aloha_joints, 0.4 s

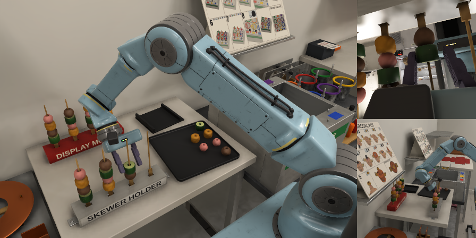R joints -29 52 -3 85 -10 97 -12, 462 272 105, -65 0 -76, -1 -100 1, 41. Torso joints 575. Base. Camera -94 481 669, 67 -47 -57, -57 -82 0
[-0.510, 0.915, -0.056, 1.483, -0.171, 1.688, -0.215, 0.57, 0.575, 0.000, 0.000, 0.000]

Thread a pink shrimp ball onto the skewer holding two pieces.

[-0.468, 0.989, -0.049, 1.307, -0.261, 1.825, -0.265, 0.57, 0.575, 0.000, 0.000, 0.000]
